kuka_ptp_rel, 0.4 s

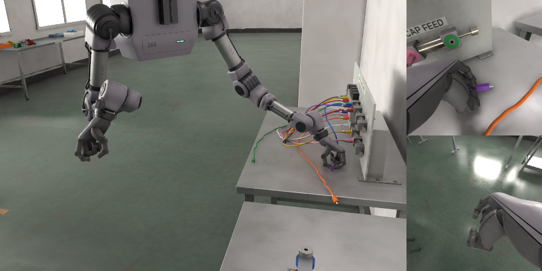R joints -23 5 136 -26 -110 138, 268 -391 217, 53 -9 -84, -64 -69 -33, 12, tips 15 28 108, 23 65 109, 5 43 74, -11 40 66, -27 38 60. L joints 7 25 59 26 -30 35, 493 508 -3, 20 -30 -93, -76 -65 4, 0, tips 15 -36 107, 21 -53 109, 5 -44 70, -11 -40 62, -27 -38 56. Torso joints 643. Base. Camera 1391 -732 710, -78 52 -35, 57 82 -4

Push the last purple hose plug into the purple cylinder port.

R: PTP_REL {A1 -0.02, A2 0.07, A3 0.01, A4 0.06, A5 -0.01, A6 0.05}
L: PTP_REL {A1 -5.46, A2 -0.17, A3 9.78, A4 -15.28, A5 -4.41, A6 23.28}
L: SET_thumb({thumb_x -0.3, thumb_y 2.0, thumb_z 1.7})
L: SET_index({index_x 0.0, index_y -2.1, index_z 1.8})
L: SET_middle({middle_x 0.0, middle_y -0.1, middle_z -2.8})
L: SET_ring({ring_x -0.1, ring_y -1.1, ring_z -3.7})
L: SET_little({little_x -0.1, little_y -1.1, little_z -2.4})
